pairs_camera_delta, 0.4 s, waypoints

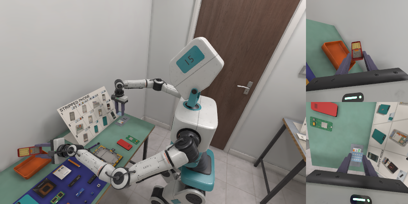R -272 91 1165, -9 85 51, -89 -30 34, 44. L -651 276 803, -96 9 26, -8 -100 3, 47. Base. Camera 807, 9 -85 -51

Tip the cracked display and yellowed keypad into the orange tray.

R: position x=+0 y=+0 z=+0 rotation rx=+0.0 ry=+0.0 rz=+0.0 grip=-3 | L: position x=-3 y=-2 z=+2 rotation rx=+24.8 ry=-4.1 rz=-6.1 grip=-5 | base forward=+0 left=+0 turn_left=+0.0
